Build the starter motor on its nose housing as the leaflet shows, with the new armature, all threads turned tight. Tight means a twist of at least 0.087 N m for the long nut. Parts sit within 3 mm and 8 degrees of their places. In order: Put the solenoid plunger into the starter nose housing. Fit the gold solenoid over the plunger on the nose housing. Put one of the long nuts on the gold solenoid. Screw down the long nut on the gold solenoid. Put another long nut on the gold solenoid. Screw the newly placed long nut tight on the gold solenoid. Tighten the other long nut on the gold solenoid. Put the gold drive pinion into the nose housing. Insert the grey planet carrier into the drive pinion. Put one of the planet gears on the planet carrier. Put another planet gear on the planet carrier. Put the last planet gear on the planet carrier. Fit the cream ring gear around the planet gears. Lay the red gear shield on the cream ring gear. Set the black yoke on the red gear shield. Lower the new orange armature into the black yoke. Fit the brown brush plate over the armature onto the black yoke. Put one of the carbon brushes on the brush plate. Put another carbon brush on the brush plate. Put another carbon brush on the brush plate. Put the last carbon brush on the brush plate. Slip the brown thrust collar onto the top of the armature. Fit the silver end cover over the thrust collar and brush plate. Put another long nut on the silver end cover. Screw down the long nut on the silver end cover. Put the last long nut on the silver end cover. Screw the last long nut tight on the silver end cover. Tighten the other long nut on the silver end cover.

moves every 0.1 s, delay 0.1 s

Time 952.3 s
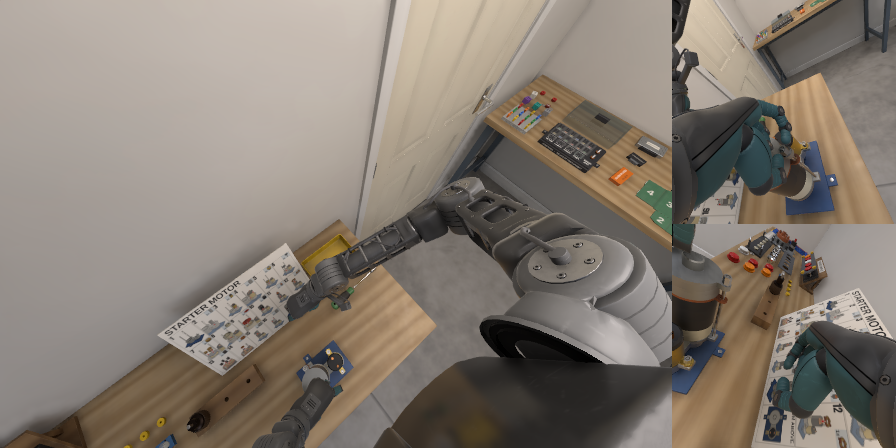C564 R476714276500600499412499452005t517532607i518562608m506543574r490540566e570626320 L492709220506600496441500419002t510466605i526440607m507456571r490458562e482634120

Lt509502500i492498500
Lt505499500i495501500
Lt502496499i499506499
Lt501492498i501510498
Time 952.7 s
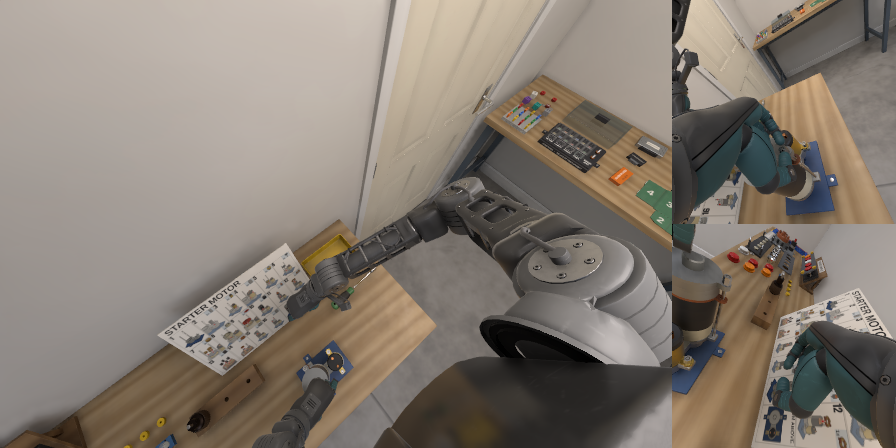C564 R476714276500600499412499452005t517532607i518562608m506543574r490540566e570626320 L492709220506600496441500419002t519466605i519441607m507456571r490458562e482634120

Lt499491497i501510497
hold
Lt499492497
Li502508496
Lt499492496
Lt499492496
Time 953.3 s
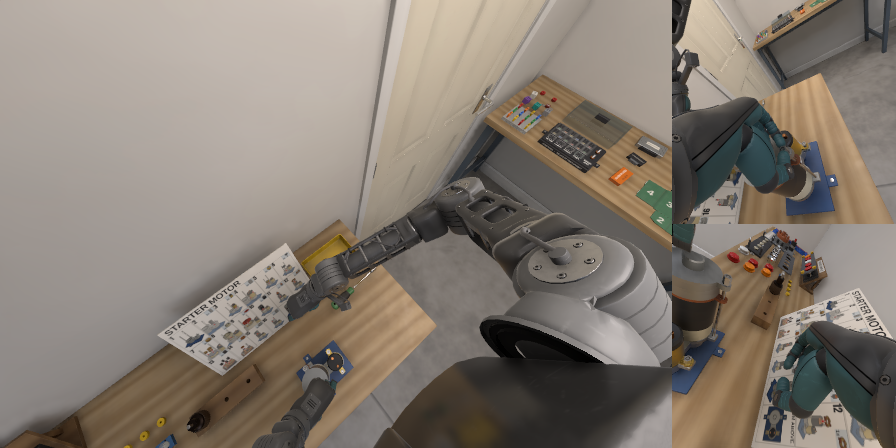C564 R476714276500600499412499452005t517532607i518562608m506543574r490540566e570626320 L492709220506600496441500419000t517464606i519443608m507456571r490458562e482634120

Lt498492496i502508496
Lt499491496i502509496
Lt499491496
Lt498499500i502501499
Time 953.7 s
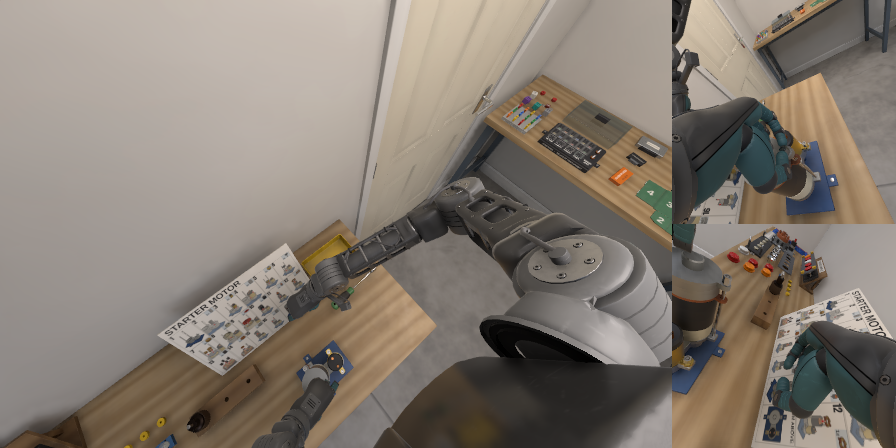C564 R475714276500600499412499452005t517532607i518562608m506543574r490540566e570626320 L492709220506600496441500419000t515464606i523444608m507456571r490458562e482634120

Lt497501500i502499499
Lt496502499i503497499
Lt498502500i501497500
Lt502502500i498496500
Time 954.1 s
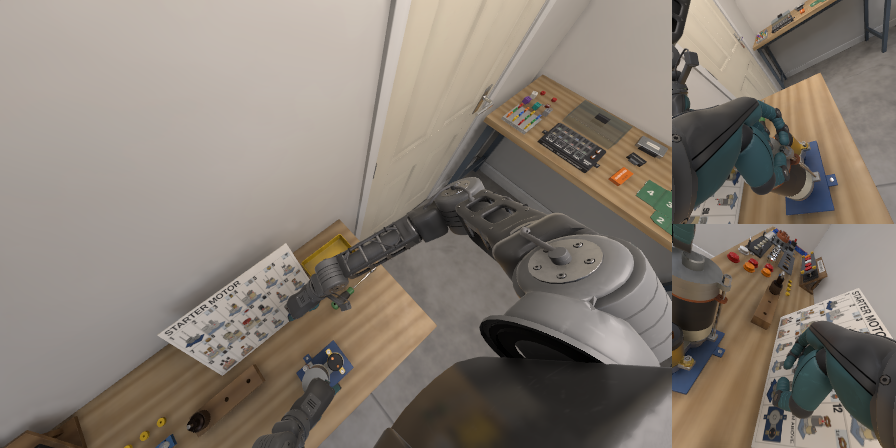C564 R476714276500600499412499452005t517532607i518562608m506543574r490540566e570626320 L492709220506600496441500419001t511465606i526442607m507456571r490458562e482634120

Lt506502500i495497500
Lt507502500i493498500
Lt505501500i495500500
Lt503498499i498504499
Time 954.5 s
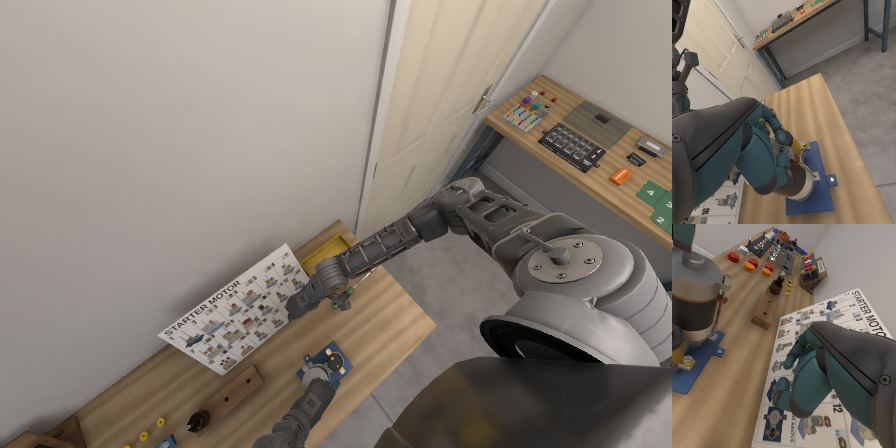C564 R476714276500600499412499452005t517532607i518562608m506543574r490540566e570626320 L492709220506600496441500419005t517467606i519438607m507456571r490458562e482634120

Lt501493498i501509498
Lt501491497i502510497
Lt499492497i501508497
hold
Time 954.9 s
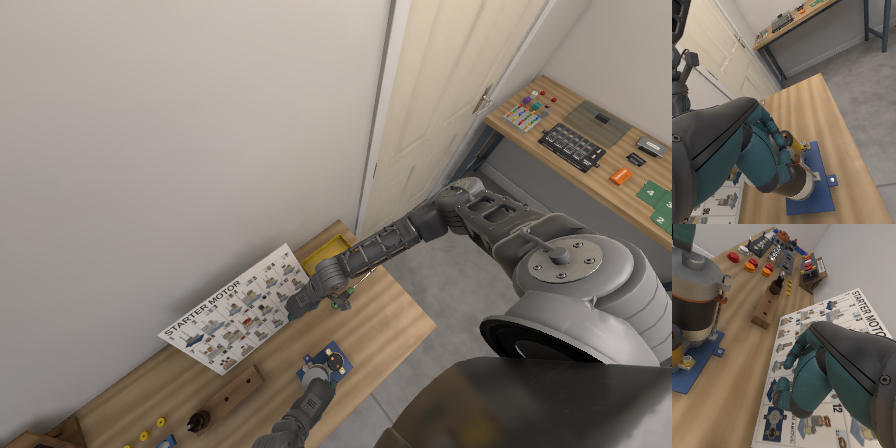C564 R476714276500600499412499452005t517532607i518562608m506543574r490540566e570626320 L492709220506600496441500419000t518464606i518443607m507456571r490458562e482634120

hold
Li502508496
Lt499493497
hold
Lt499492497
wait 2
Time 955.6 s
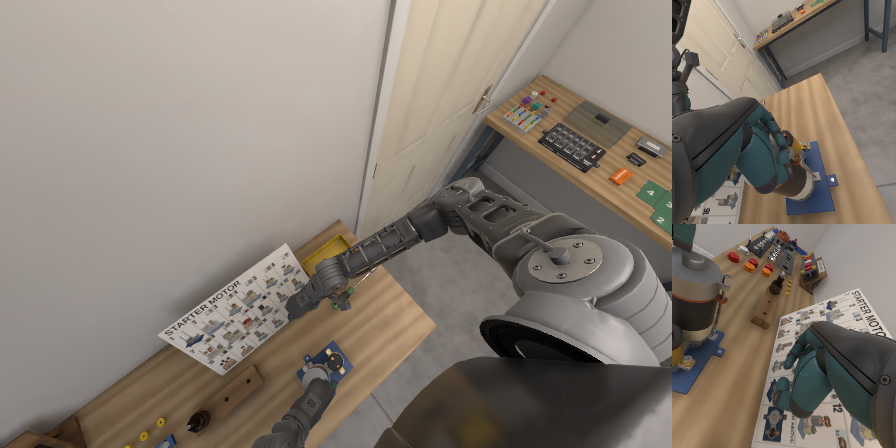C564 R475714276500600499412499452005t517532607i518562608m506543574r490540566e570626320 L492709220506600496441500419000t516464606i520443608m507456571r490458562e482634120

Lt499501500i501499500
Lt499503499i502496499
hold
Lt501502500i500497500
Lt503501500i498498500
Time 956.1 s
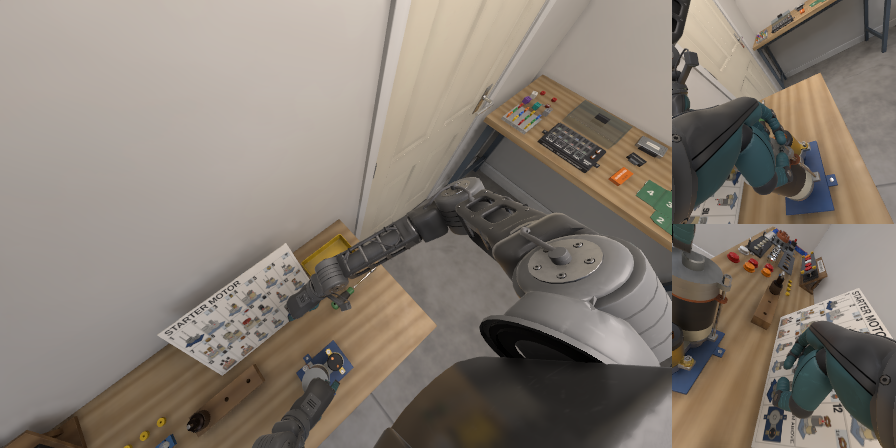C564 R476714276500600499412499452005t517532607i518562608m506543574r490540566e570626320 L492709220506600495441500419004t515467605i521439607m507456571r490458562e482634120

Lt504501500i497499500
hold
Lt501498500i499503500
Lt500495499i500507499
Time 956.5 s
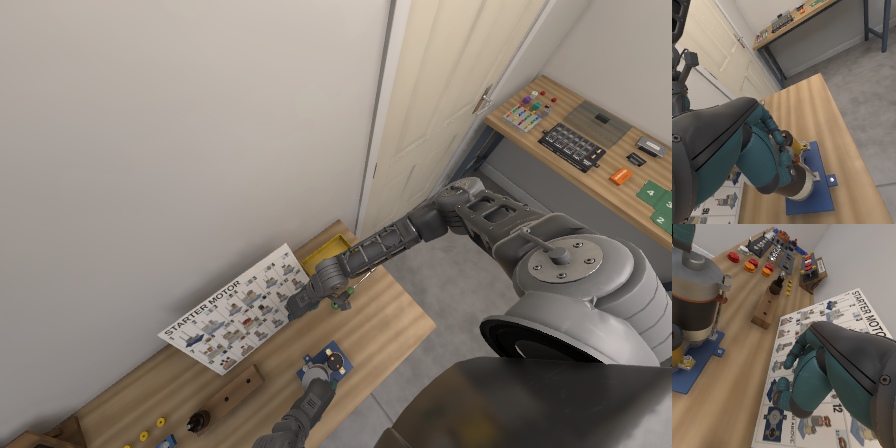C564 R476714276500600499412499452005t517532607i518562608m506543574r490540566e570626320 L492709220506600496441500419004t519467605i518439607m507456571r490458562e482634120

Lt500491498i501510498
Lt499492497i502509497
hold
hold
hold
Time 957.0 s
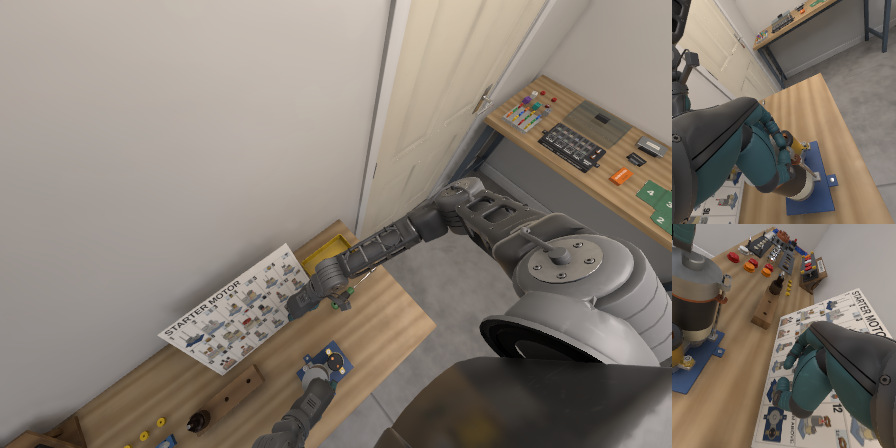C564 R476714276500600499412499452005t517532607i518562608m506543574r490540566e570626320 L492709220506600496441500419000t517464606i520443607m507456571r490458562e482634120

hold
hold
Lt499493497
hold
hold
Lt501493497
Lt502497498i500503498
Lt501501499i499497499
Lt501503500i500495500
Li500496500
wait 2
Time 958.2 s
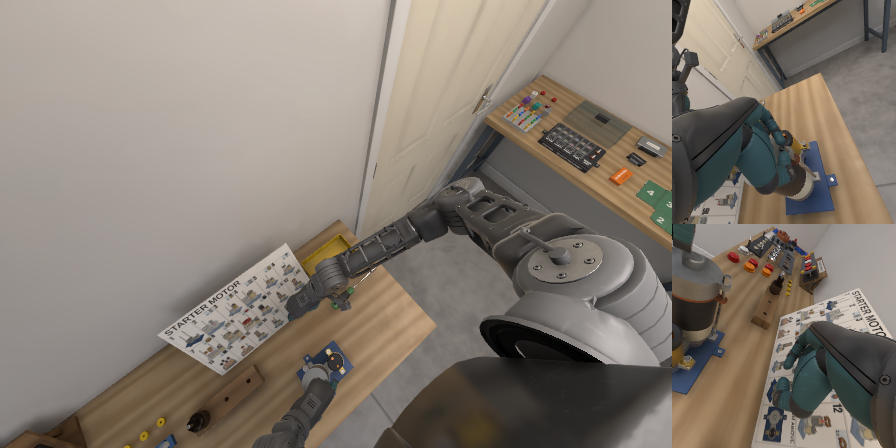C564 R476714276500600499412499452005t517532607i518562608m506543574r490540566e570626320 L492709220506600496441500419005t518467606i519438607m507456571r490458562e482634120

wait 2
Lt500502501i499499501m500501503r500501502
Lm500501504r500501504
Lt499500500r500501503
L500500500499503500500t500499500i500501500
L500500500499507500500t500499500
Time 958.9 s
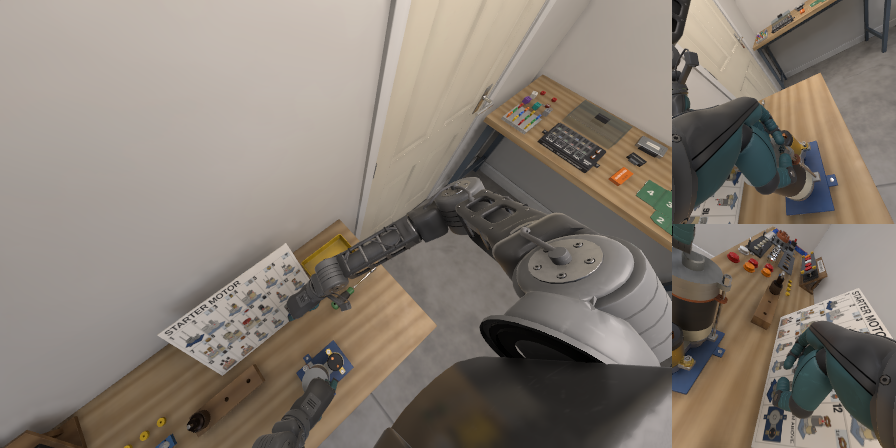C564 R476714276500600499412499452005t517532607i518562608m506543574r490540566e570626320 L492709220506600495441500419006t517468606i518437608m507457574r490460566e481635120

L500500500500510500500
L500500499500510500500
L500500500500507500500
hold
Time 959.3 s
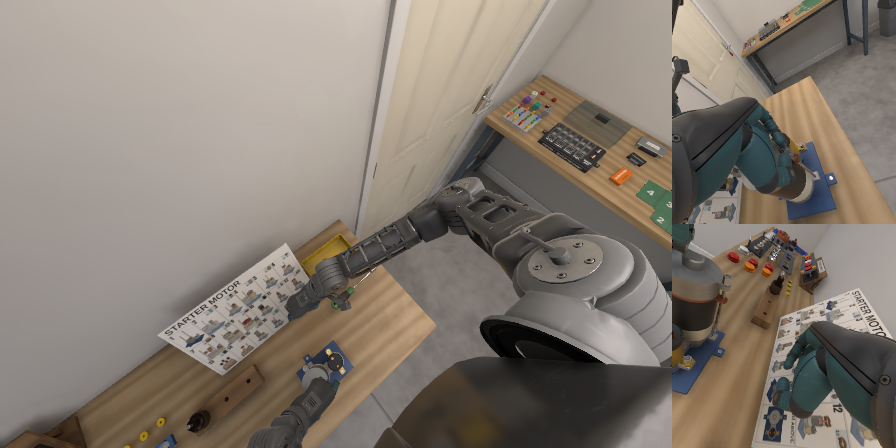C564 R475714276500600499412499452005t517532607i518562608m506543574r490540566e570626320 L492709220505600494431500428005t518468607i518438608m507457574r490460566e477636122

hold
Lt500497500i500503500
Lt500496500i500505500
Li500505500
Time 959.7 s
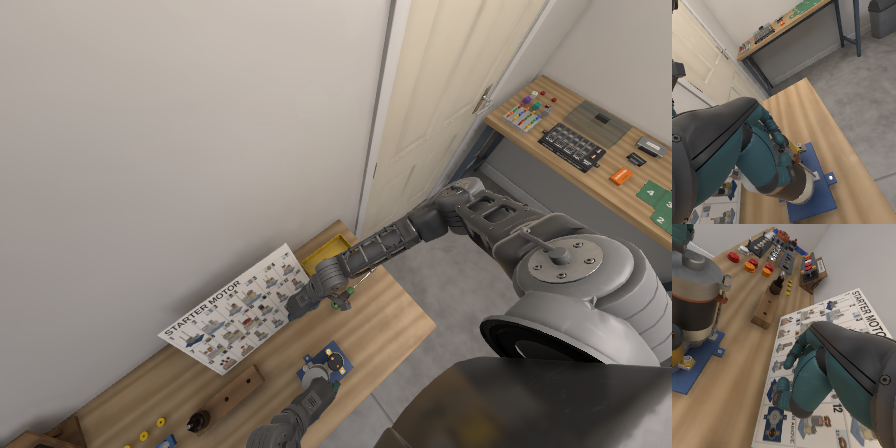C564 R476714276500600499412499452005t517532607i518562608m506543574r490540566e570626320 L492709220505600494430500429003t518466607i518440608m507457574r490460566e477636123

Lt500501500i501505500
Lt500500498i500503498
Lt501489493i502511493m500500498r500500498
Lt503480487i504517487m500500497r500500497
Lt503478486i505520484m500500497r500500497
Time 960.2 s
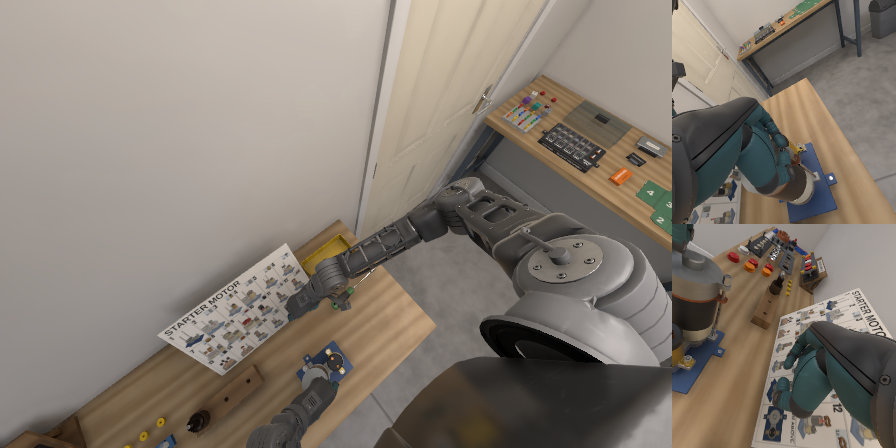C564 R476714276500600499412499452005t517532607i518562608m506543574r490540566e570626320 L493709220505600494430500429000t517465605i518443608m507457573r490460565e477636123

Lt503479487i505520485m500500497r500500497
Lt502482490i504518488m500500497r500500497
Lt501486493i503515491m500500497r500500497
Lt501490495i503512493m500500497r500499497
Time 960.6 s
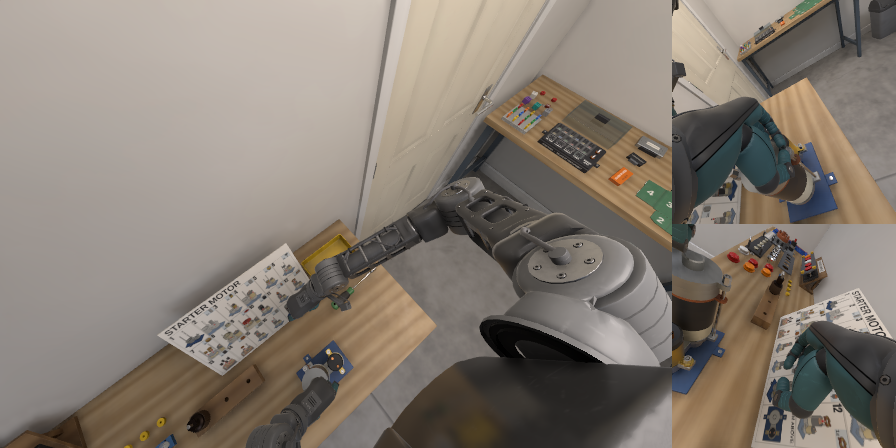C564 R476714276500600499412499452005t517532607i518562608m506543574r490540566e570626320 L492709220506600494430500429000t518464606i518443608m507457569r490460561e477636123

Lm500500497r500499497
L500501499500501500500m500500497r500499497
L500501499500506500500
L500501500499513500500t501489494m500499498r500499499
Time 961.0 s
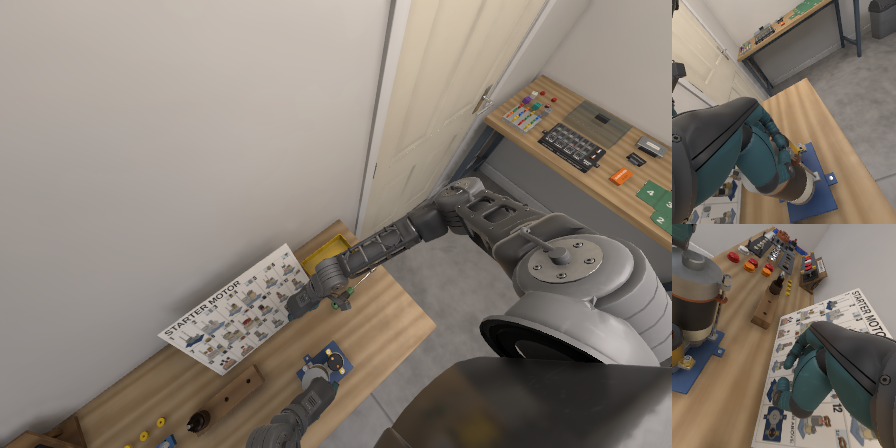C564 R476714276500600499412499452005t517532607i518562608m506543574r490540566e570626320 L492709220506600495429500430000t518464606i518443608m507457565r490458557e476636123

L501501500499517500500t501487492i503515490m500499498
L501501499500518500500t501484490i504517488r500499499
L501501499500519500500t501483490i504518488m500499499
L501501499500518500500t501481488i504520486
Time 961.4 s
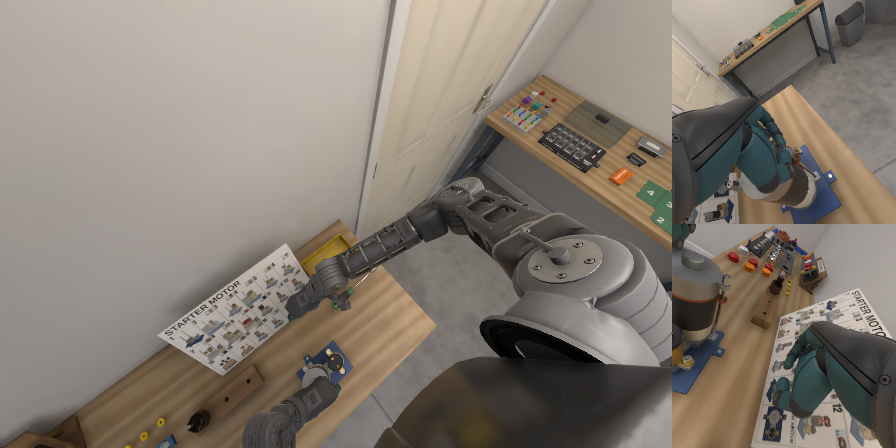C564 R475714276500600499412499452005t517532607i518562608m506543574r490540566e570626320 L492709220504600493414500448000t519464606i519443608m507456563r490457556e469639129

L501501499500513500500t501478486i505522483
Lt501477485i505522482
hold
hold
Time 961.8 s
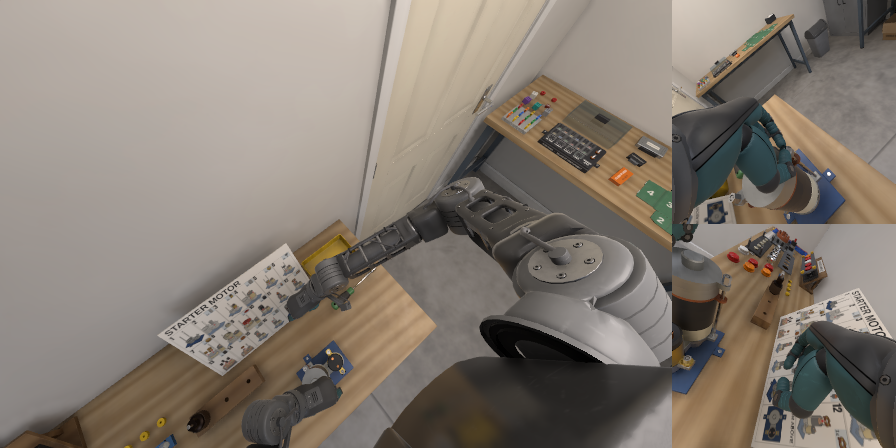C564 R475714276500600499412499452005t517532607i518562608m506543574r490540566e570626320 L492709220503600493408500462000t519464606i519443608m507455563r490457556e467640131

L501501499499506500500
L501501499500512500500
L501501499500515500500
L501501499500515500500
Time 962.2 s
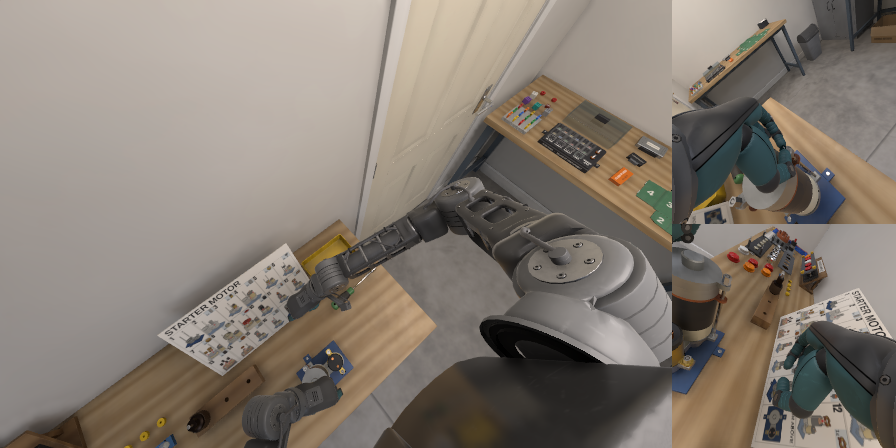C564 R475714276500600499412499452005t517532607i518562608m506543574r490540566e570626320 L493709220503600493404500472000t519464606i519443608m507455563r490457556e464641135

L501501499500516500500
L501501499500515500500
L501501499499509500500
hold
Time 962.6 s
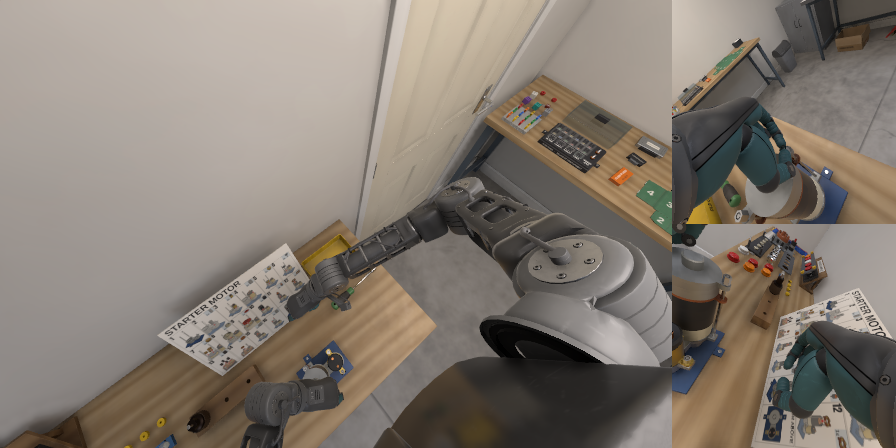C564 R475714276500600499412499452005t517532607i518562608m506543574r490540566e570626320 L493709220501600492400500493000t519464606i519443608m507455563r490457556e461643140

L500501499500501500500
hold
hold
L500501499500505500500
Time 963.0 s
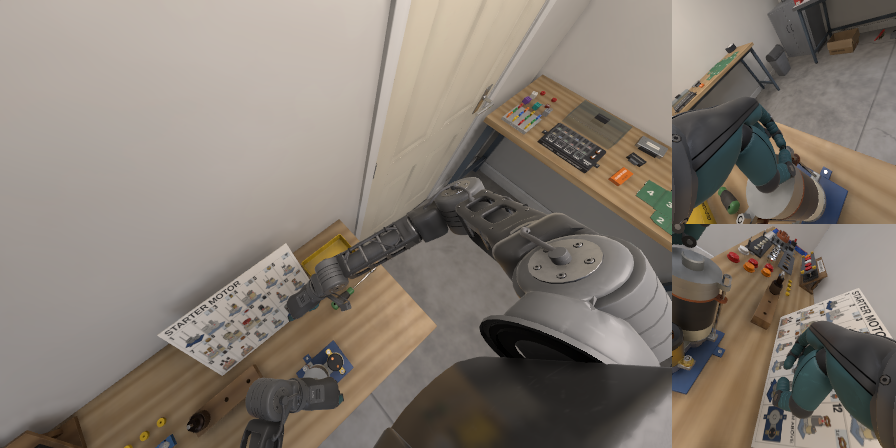C564 R476714276500600499412499452005t517532607i518562608m506543574r490540566e570626320 L493709220501600492400501494000t519464606i519443608m507455563r490457556e461643140

L501501499500511501500
L501501499500515501500
L501501499500514500500
L500501499500509500500
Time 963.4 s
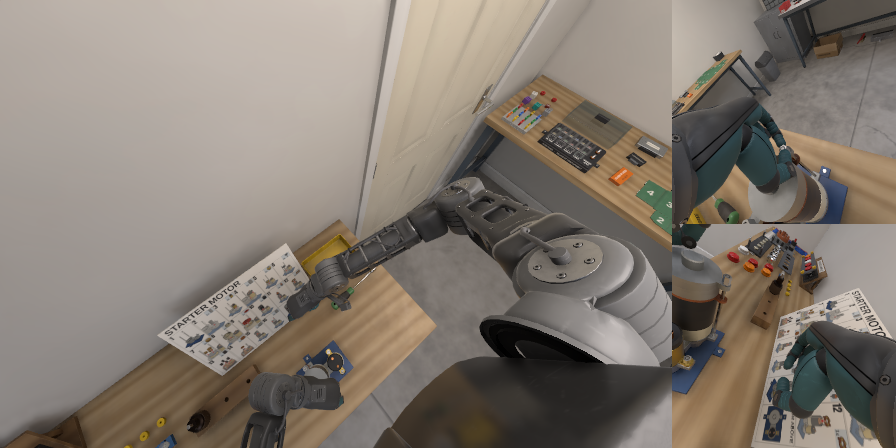C564 R475714276500600499412499452005t517532607i518562608m506543574r490540566e570626320 L493709220499600492401500510000t519464606i519443608m507455563r490457556e459644145

Lt501478485i505523481
hold
hold
hold
Lt500488494i503513492
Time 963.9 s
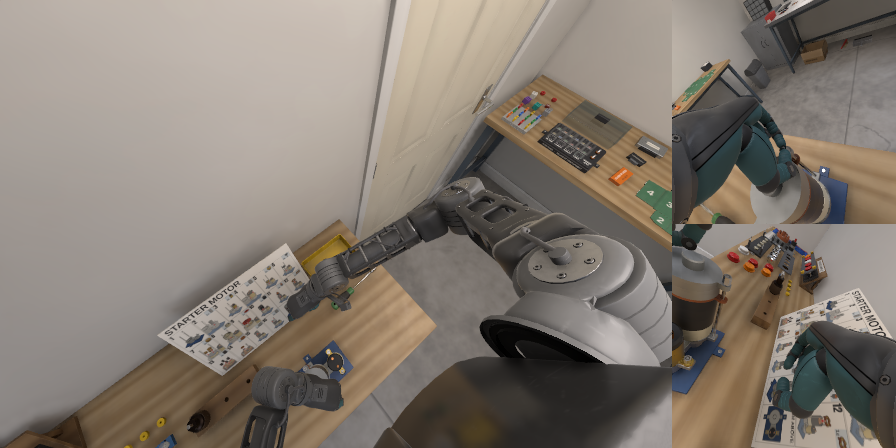C564 R476714276500600499412499452005t517532607i518562608m506543574r490540566e570626320 L493709220499600492401500515000t519464606i519443608m507455563r490457556e458644146

Lt501500500i500501500
L500501499t500502500i500498500
Lt500505501i500496500
Lt500504500i500496500
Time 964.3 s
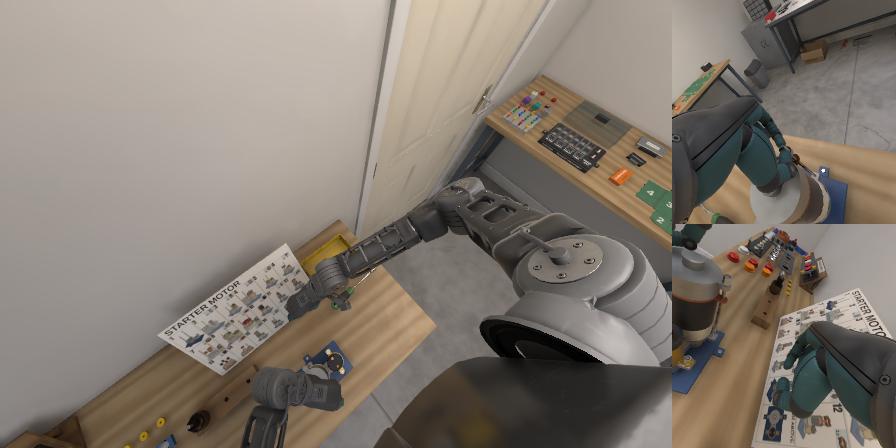C564 R475714276500600499412499452005t517532607i518562608m506543574r490540566e570626320 L493709220499600492401500515002t519465606i518442608m507455563r490457556e458644146

Lt500502500i500497500m500500501r500500501
Lt499500500m500501505r500502505
Lm500502507r500503506
Lt499500500m500501507r500502506
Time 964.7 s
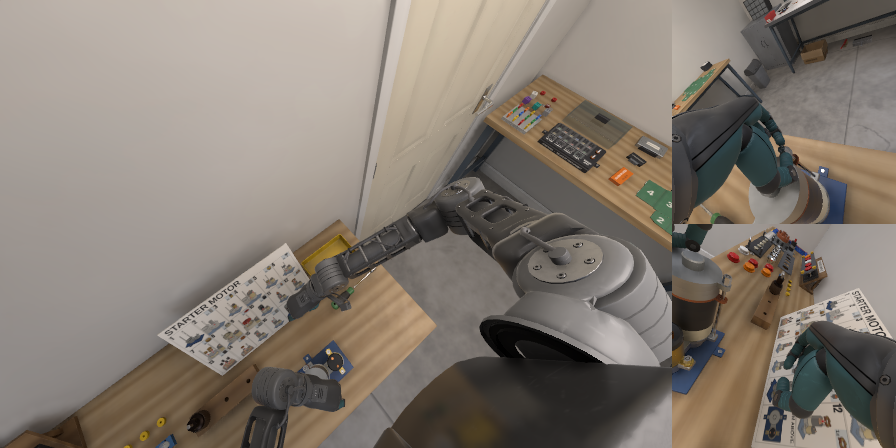C564 R476714276500600499412499452005t517532607i518562608m506543574r490540566e570626320 L493709220499600492401500515006t519468607i518438608m507456566r490459559e459644146

Lt499500500m499500506r500500505
Lr500500504
hold
Lm500500501
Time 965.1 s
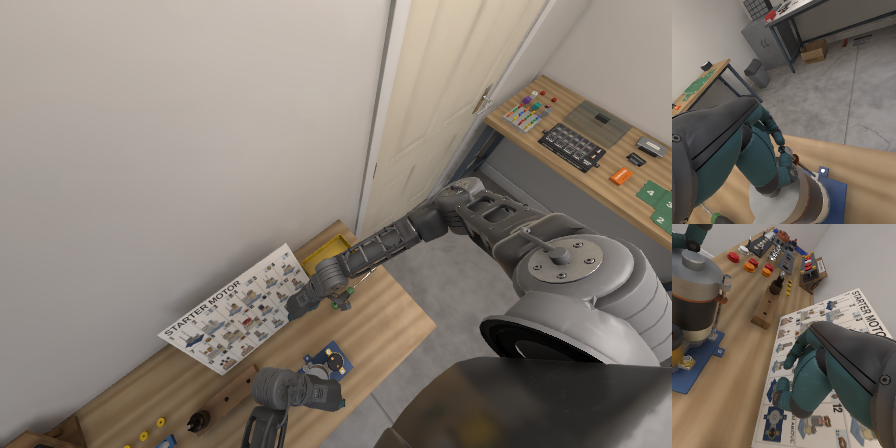C564 R476714276500600499412499452005t517532607i518562608m506543574r490540566e570626320 L493709220499600492401500515006t518468607i518438608m506456573r490460565e459644146

L500500500500496500500
L500500500500489500500
L499500500500483500500
L499500500500481500500
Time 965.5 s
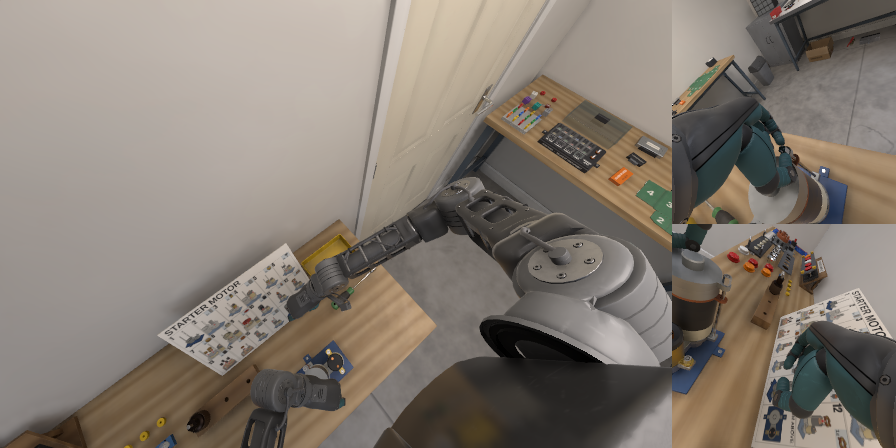C564 R476714276500600499412499452005t517532607i518562608m506543574r490540566e570626320 L493709220499600492400500505005t518468607i518438608m506457574r490460566e460643142

L499500500500481499500
L500500500500481499500
L499500500500481500500
L500500500500481501500
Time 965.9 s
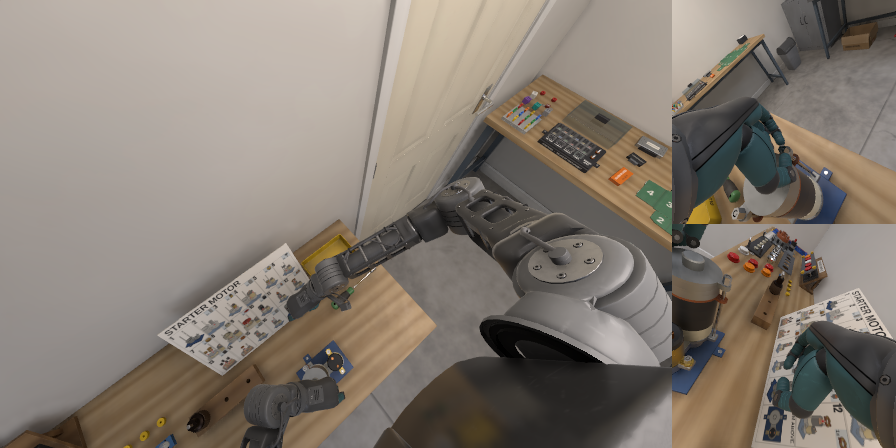C564 R475714276500600499412499452005t517532607i518562608m506543574r490540566e570626320 L493709220502600492403500477005t518468607i518438608m506457574r490460566e464641135

L500500500500482500500
L500500500500482500500
L499500500501481500500
L499500499501481500500
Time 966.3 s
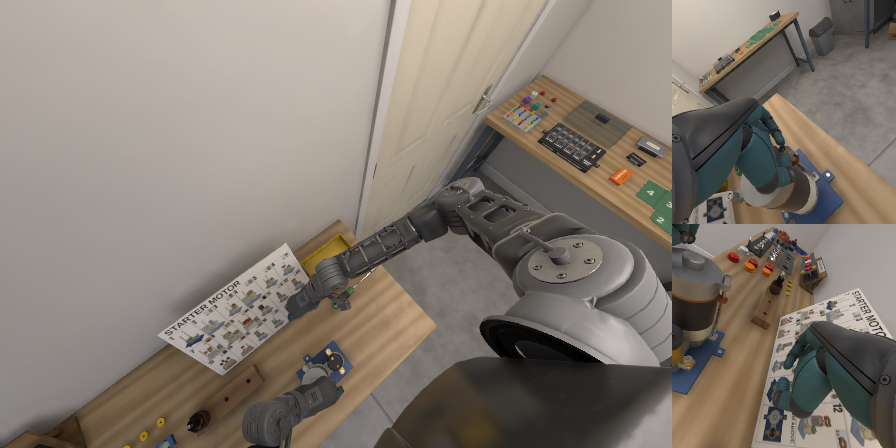C564 R475714276500600499412499452005t517532607i518562608m506543574r490540566e570626320 L493709220504600492412500452005t518468607i518438608m506457574r490460566e469639128

L500500499500481500500
L500500500500481500500
L500500500500481500500
L499500499500482501500
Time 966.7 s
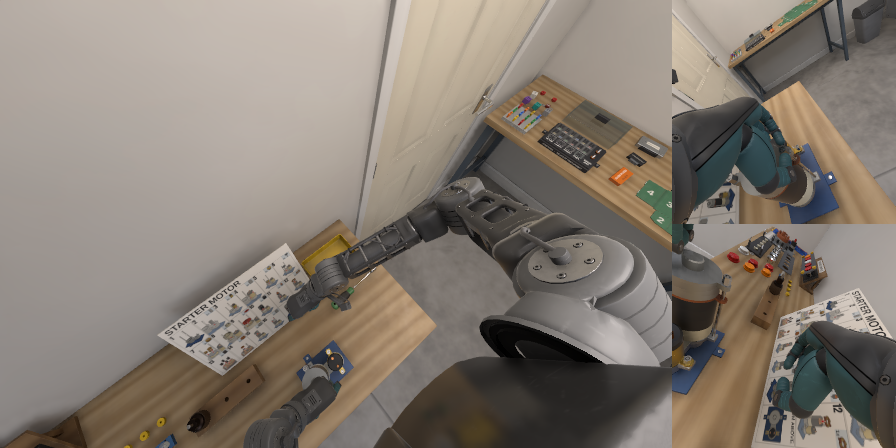C564 R476714276500600499412499452005t517532607i518562608m506543574r490540566e570626320 L493709220506600494429500430005t518468607i518438608m506457574r490460566e476636122

L499500500500482501500
L500500500500481500500
L500499499500485500500
hold
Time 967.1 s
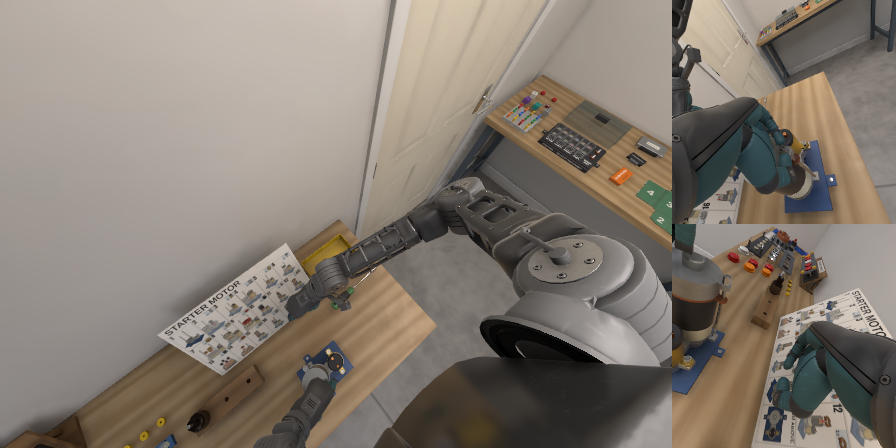C564 R476714276500600499412499452005t517532607i518562608m506543574r490540566e570626320 L492709220507600495450499413005t518468607i518438608m506457574r490460566e486633118

hold
hold
L500501500500500500500
L500501500500501500500
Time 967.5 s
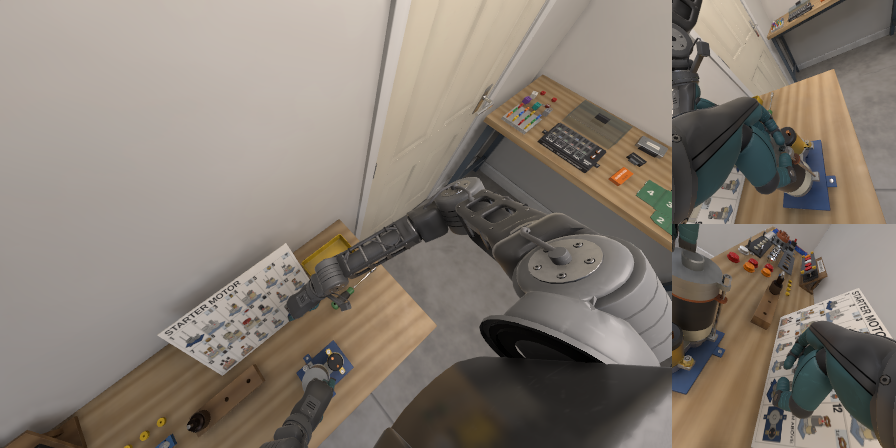C564 R476714276500600499412499452005t517532607i518562608m506543574r490540566e570626320 L492709219507600496453499412005t518468607i518438608m506457574r490460566e486633118

L500500501501503500500
L501500500500504500500
hold
L500500500500501500500
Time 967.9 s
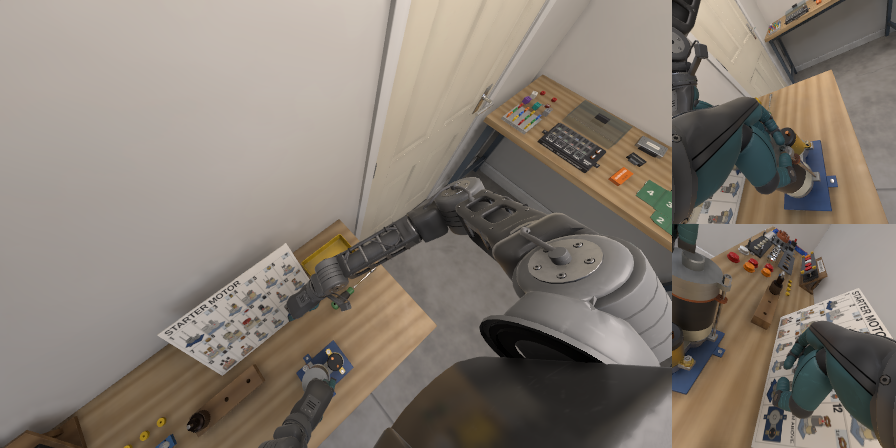C564 R475714276500600499412499452005t517532607i518562608m506543574r490540566e570626320 L492709220507600495449499414005t518468607i518438608m506457574r490460566e485633119

hold
Lt500495500i500506500
hold
Li501506500
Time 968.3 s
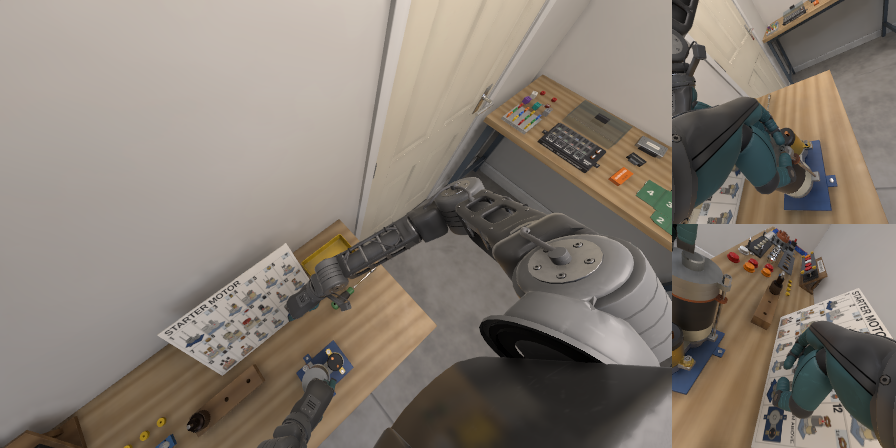C564 R476714276500600499412499452005t517532607i518562608m506543574r490540566e570626320 L492709220507600496449500414001t518466607i518441609m506457574r490460566e484633119

Lt500502499i500502499
Lt501493495i502509494m500500499r500500499
Lt502483489i504517487m500500497r500500497
L500500500t503478485i505522483
Lt503479486m500500497r500500497
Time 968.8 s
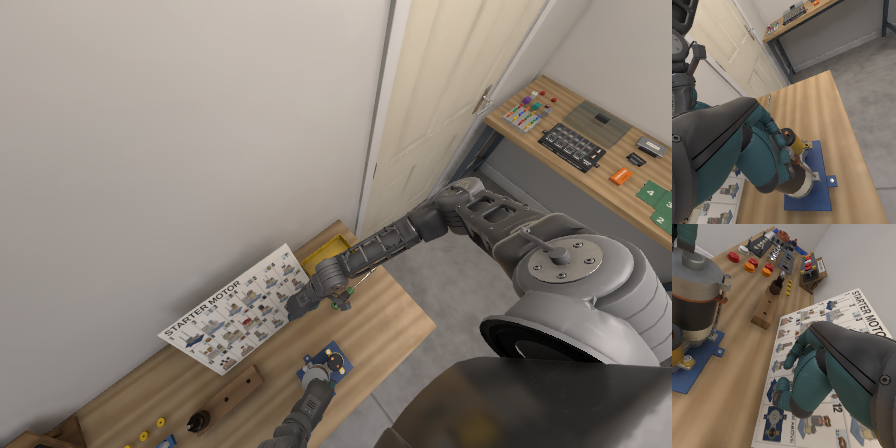C564 R476714276500600499412499452005t517532607i518562608m506543574r490540566e570626320 L492709220507600496449500414000t518464606i518443608m506456571r490460563e485633119

Lt503478485i505523482m500500497r500500497
Lm500500497
Li505523482m500500497r500499497
hold
